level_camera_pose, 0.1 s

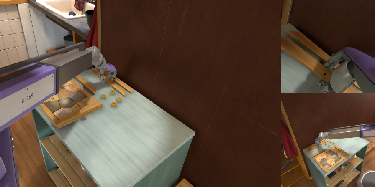R -127 693 1077, 0 100 0, 72 0 69, 39, tips 15 20 122, 24 75 123, 6 74 123, -9 31 78, -19 32 70. Base. Camera 719, 6 58 81, 100 -10 0
R468673519500600500572500569039t500500500i500500500m500500500r500500500l500500500 B500500500

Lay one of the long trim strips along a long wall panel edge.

R468675519500600500572500569039r500500499l500500501
